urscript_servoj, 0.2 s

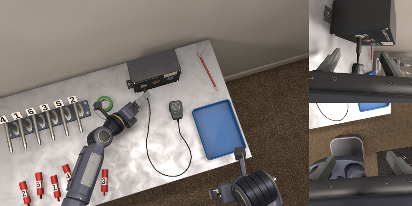R joints -8 8 17 66 -23 113 17, 385 -224 1130, 0 0 -100, 0 -100 0, 110. L joints 2 60 24 57 20 25 3, 748 -28 885, 56 -71 -43, 4 -50 87, 84. Torso joints 363. Camera 440 -15 2116, 23 -5 -97, -21 -98 0
servoj([-0.1400, 0.1481, 0.2975, 1.1469, -0.3930, 1.9770, 0.3043]) # right
rq_move(0) # right
servoj([0.0284, 1.0544, 0.4192, 1.0022, 0.3511, 0.4345, 0.0446]) # left
rq_move(59) # left
set_torso([0.363])

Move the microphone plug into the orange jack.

servoj([-0.1399, 0.1469, 0.2975, 1.1487, -0.3922, 1.9764, 0.3049]) # right
servoj([-0.0239, 1.1420, 0.3845, 0.8701, 0.3408, 0.4600, 0.0736]) # left
rq_move(152) # left
